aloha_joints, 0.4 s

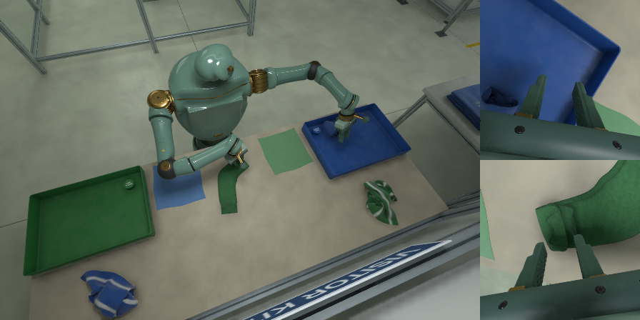R joints 92 13 -84 112 117 -103 110, 380 45 81, -8 19 -98, 34 -92 -21, 38. L joints 135 94 -110 99 108 -95 53, 478 585 175, 40 13 -91, 33 -94 1, 36. Torso joints 231. Base. Camera 858 -163 1094, -42 19 -89, 34 94 4
[2.358, 1.637, -1.925, 1.725, 1.893, -1.651, 0.928, 0.33, 1.608, 0.225, -1.467, 1.950, 2.036, -1.801, 1.915, 0.35, 0.231, 0.000, 0.000, 0.000]

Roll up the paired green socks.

[2.358, 1.637, -1.925, 1.725, 1.893, -1.651, 0.928, 0.33, 1.745, -0.002, -1.604, 1.818, 2.120, -1.888, 2.069, 0.35, 0.231, 0.000, 0.000, 0.000]
